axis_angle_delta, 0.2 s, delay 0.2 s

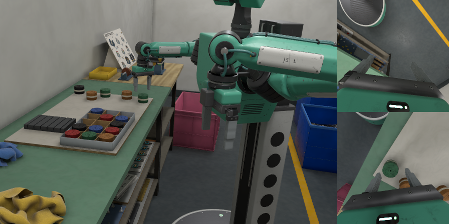R 270 -561 88, 1 0 -100, 95 31 1, 70. L 356 466 268, 0 0 -100, 0 100 0, 110. Base. Camera 726 1153 594, -32 -89 -34, -95 32 5

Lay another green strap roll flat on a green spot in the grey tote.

right position: -0.6 -0.5 -0.5; rotation: -0.56 0.83 0.03 0.2
left position: 0.0 0.0 0.0
base: 0.0 0.0 0.0
